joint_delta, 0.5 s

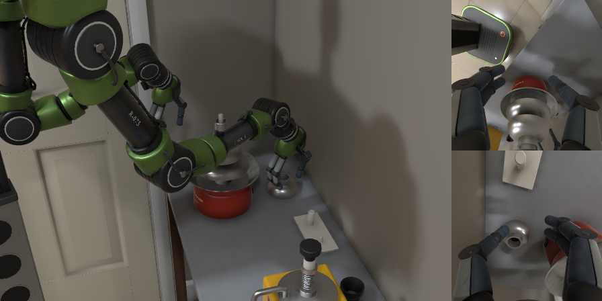R joints -15 20 72 -9 -54 -166, 634 -86 101, -2 0 -100, -100 -7 2, 57, tips 0 -38 146, 12 37 147, -12 36 146. L joints -11 -14 126 -18 -79 -151, 415 189 192, -3 -2 -100, 94 34 -3, 71, tips 0 45 145, 12 -43 147, -12 -43 147. Torso joints 754. Camera -176 -1160 1101, 41 72 -56, 86 -51 -2

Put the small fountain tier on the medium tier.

R445609305450571586501t500500500i500500500m500501500 L500499500500501501501t500500500i500500500m500500500
